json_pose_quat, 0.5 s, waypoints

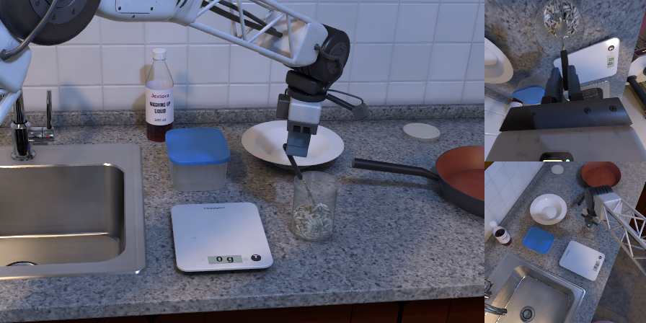R 572 544 1076, -8 2 -100, -21 -98 0, 12. Camera 273 -687 1694, 14 88 -46, 99 -14 4
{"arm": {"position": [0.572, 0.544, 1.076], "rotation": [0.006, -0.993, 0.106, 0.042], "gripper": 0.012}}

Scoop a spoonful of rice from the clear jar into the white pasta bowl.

{"arm": {"position": [0.586, 0.541, 1.048], "rotation": [0.006, -0.993, 0.107, 0.041], "gripper": 0.000}}
